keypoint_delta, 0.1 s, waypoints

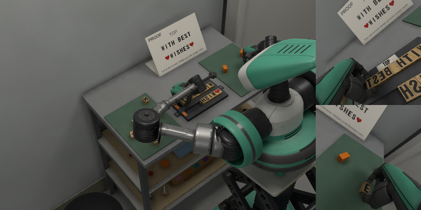R 366 1436 1513, 0 100 0, -48 0 88, 12, tips 15 27 124, 15 65 125, 6 44 64, -10 41 57, -22 41 52. L 50 1434 1297, 0 100 0, 61 0 -80, 13, tips 15 -27 124, 15 -65 125, 6 -45 63, -10 -42 56, -22 -42 51. Base. Camera 2315, -3 75 66, 100 5 0

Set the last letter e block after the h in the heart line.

R500490500494501511506501490t501513496i502487496m500501499r500501499l500500500 L500500500492500510508500489t499500500i500501500m500501501r500500500l501501501 B500500500
